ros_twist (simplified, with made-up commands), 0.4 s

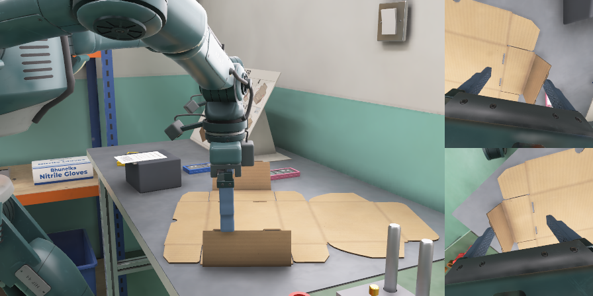R 428 -83 85, 1 3 -100, 0 100 3, 110. L 433 232 83, 1 -1 -100, 1 100 -1, 110. Base. Camera 429 -825 358, -1 97 -22, 100 1 -1

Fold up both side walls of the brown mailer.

right_twist: {linear: {x: 0.126, y: 0.000, z: 0.065}, angular: {x: 0.07, y: 0.00, z: 0.00}}
right_gripper: {position: 0.107}
left_twist: {linear: {x: 0.124, y: -0.001, z: 0.066}, angular: {x: -0.06, y: 0.01, z: 0.01}}
left_gripper: {position: 0.105}
cmd_vel: {linear: {x: 0.001, y: 0.000}, angular: {z: 0.000}}
